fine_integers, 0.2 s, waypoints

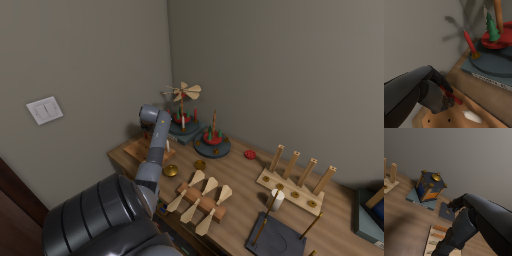R 549 -256 1149, 0 0 -100, 100 0 0, 96, tips 17 -13 122, 29 106 123, 6 107 125, -18 107 121. L 356 788 904, 2 3 -100, -13 -99 -3, 0, tips 16 -35 123, 25 -59 124, 6 -44 74, -13 -40 66. Base. Head 54 36. Camera 102 71 1472, 48 65 -59, 81 -59 0
54945,-25570,114921,-22213,-22212,3,9600,1683,-1272,12193,2906,10597,12349,560,10700,12461,-1797,10679,12108,35573,78787,90396,-31019,2059,-242,0,1646,-3508,12334,2462,-5935,12441,560,-4368,7367,-1313,-4022,6558,0,0,0,9411,6281

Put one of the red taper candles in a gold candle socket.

54944,-25582,114922,-22213,-22213,6,9600,1682,-1267,12195,2905,10594,12350,560,10697,12462,-1797,10676,12109,35585,78794,91178,-31002,2064,-263,0,1746,-4208,12134,2367,-5411,12317,560,-4368,7068,-1313,-4022,6258,1,2,2,9398,6285
